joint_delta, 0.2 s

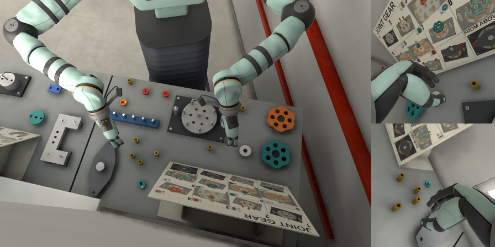R joints 64 70 -63 105 74 -64 65, 548 -249 96, -1 0 -100, 98 19 -1, 24, tips 13 21 105, 20 58 105, 5 57 105. L joints 86 45 -82 88 77 -83 105, 604 120 111, -1 0 -100, -98 -18 1, 24, tips 13 -21 105, 20 -58 105, 5 -57 105. Torso joints 269. Base. Camera 851 -31 924, -36 2 -93, 13 99 -3

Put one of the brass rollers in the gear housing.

R512422486440439437633499t500501500i500500500m500500500 L500501500501500500501499t500500500i500500500m500500500 B500500500
